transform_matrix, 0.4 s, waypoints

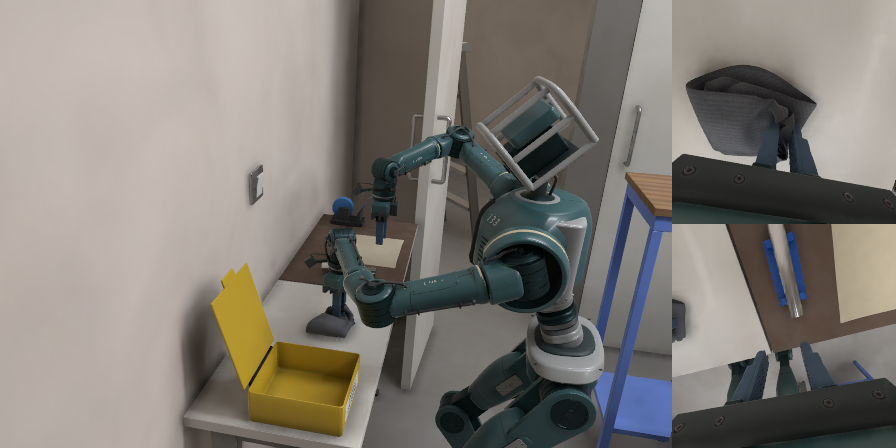R 430 -205 156, 0 1 -100, 1 -100 -1, 42. L 490 37 31, 0 0 -100, -22 -98 0, 14. Base. Camera 145 1406 845, 24 -90 -37, -96 -27 3
right matrix: 1.000 0.010 -0.004 0.430 0.010 -1.000 0.007 -0.205 -0.004 -0.007 -1.000 0.156; gripper: 0.042
left matrix: 0.976 -0.216 0.005 0.490 -0.216 -0.976 0.003 0.037 0.004 -0.004 -1.000 0.031; gripper: 0.014
base: 0.000 0.000 0.000

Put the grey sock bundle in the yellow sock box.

left matrix: 0.971 -0.237 0.018 0.482 -0.238 -0.970 0.039 -0.002 0.008 -0.042 -0.999 0.044; gripper: 0.058
